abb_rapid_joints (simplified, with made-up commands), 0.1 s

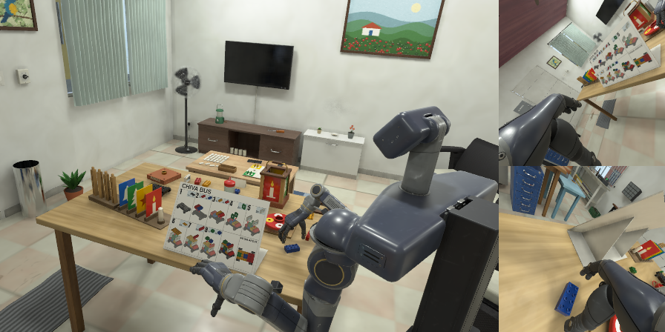R joints 23 42 -14 58 46 -92 -77, 566 -231 63, 0 0 -100, 36 93 0, 86, tips 15 -4 124, 24 97 126, 6 97 125, -10 40 66, -22 39 60. L joints 23 9 47 134 56 -105 -58, 344 371 246, 46 15 -87, -87 28 -41, 96, tips 15 12 123, 21 -106 124, 4 -106 125, -13 -107 122, -28 -104 102. Torso joints 600. Base. Camera -262 791 906, 70 -62 -37, -64 -76 6
T_ROB_R: MoveAbsJ [23.2,41.9,-13.8,58.1,45.7,-91.6,-76.8], v10, fine, tool0;
T_ROB_R: g_MoveTo 85.6;
T_ROB_R: Set_thumb [15.0,-3.6,124.4];
T_ROB_R: Set_index [23.8,97.2,125.6];
T_ROB_R: Set_middle [5.9,96.8,125.3];
T_ROB_R: Set_ring [-9.9,40.0,66.1];
T_ROB_R: Set_little [-21.6,39.1,59.6];
T_ROB_L: MoveAbsJ [23.4,9.3,47.5,134.0,55.8,-105.0,-58.1], v10, fine, tool0;
T_ROB_L: g_MoveTo 96.0;
T_ROB_L: Set_thumb [15.1,12.0,123.1];
T_ROB_L: Set_index [21.1,-105.7,124.2];
T_ROB_L: Set_middle [4.0,-106.2,125.3];
T_ROB_L: Set_ring [-12.5,-106.9,121.6];
T_ROB_L: Set_little [-28.1,-104.4,102.2];
Set_torso [599.9];
Set_base [0.0,0.0,0.0];

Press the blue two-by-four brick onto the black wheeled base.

T_ROB_R: MoveAbsJ [23.2,41.8,-13.9,57.7,45.7,-91.2,-77.4], v20, fine, tool0;
T_ROB_R: g_MoveTo 85.8;
T_ROB_R: Set_thumb [15.2,-3.1,124.2];
T_ROB_R: Set_index [23.8,97.9,125.4];
T_ROB_R: Set_middle [6.0,96.9,125.3];
T_ROB_R: Set_ring [-10.2,40.1,66.7];
T_ROB_R: Set_little [-21.4,39.2,60.1];
Set_base [0.1,0.0,0.0];
